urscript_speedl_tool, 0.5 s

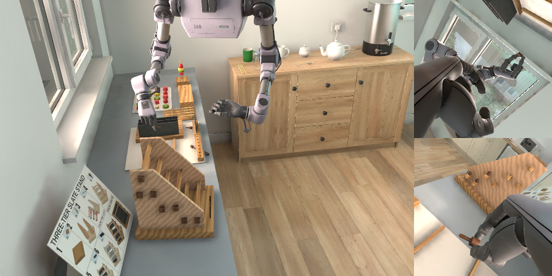R -310 894 1678, 4 100 -2, 30 -3 -95, 5, tips 17 30 125, 21 54 126, 5 45 63, -12 43 56, -28 40 51. L -22 813 1652, -78 -30 -55, 58 -2 -81, 11, tips 15 -28 108, 22 -65 110, 5 -43 74, -11 -40 66, -27 -38 59. Base. Camera 1083, -3 50 87, 100 6 0

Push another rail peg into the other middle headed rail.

speedl(in_tool([-0.008, -0.048, 0.160, 0.01, 0.00, -0.12]), a=5) # right
rq_move(255) # right
set_thumb([-0.003, 0.001, 0.001]) # right
set_index([0.000, 0.000, 0.000]) # right
set_middle([0.000, 0.000, 0.000]) # right
set_ring([0.000, 0.000, 0.000]) # right
set_little([0.000, 0.000, 0.000]) # right
speedl(in_tool([0.000, 0.000, 0.000, 0.00, 0.00, 0.00]), a=5) # left
rq_move(227) # left
set_thumb([0.000, 0.000, 0.000]) # left
set_index([0.000, 0.000, 0.000]) # left
set_middle([0.000, 0.000, 0.000]) # left
set_ring([0.000, 0.000, 0.000]) # left
set_little([0.000, 0.000, 0.000]) # left
set_base([0.000, 0.000, 0.000])
